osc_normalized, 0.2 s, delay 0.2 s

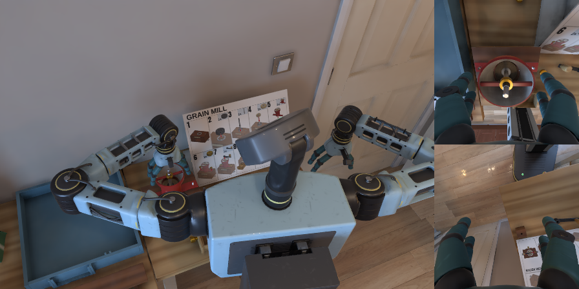R 348 -302 211, 0 0 -100, 0 100 0, 112, tips 19 -66 131, 19 66 131, -19 66 131, -19 -66 131. L 379 251 204, 0 0 -100, 25 -97 0, 110, tips 19 63 131, 19 -63 131, -19 -63 131, -19 62 132. Base. Camera -392 207 1274, 63 -9 -77, -13 -99 2

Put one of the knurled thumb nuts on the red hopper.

[0.000, 0.000, 0.000, 0.000, 0.000, 0.000, -1.00, 0.000, 0.000, 0.000, 0.000, 0.000, 0.000, 0.000, 0.000, 0.000, 0.000, 0.000, 0.000, 0.055, 0.125, 0.055, -0.003, 0.005, 0.292, -0.49, 0.000, -0.033, -0.002, 0.000, 0.032, -0.001, 0.000, 0.030, -0.002, 0.000, -0.029, -0.002, 0.000, 0.000, 0.000]
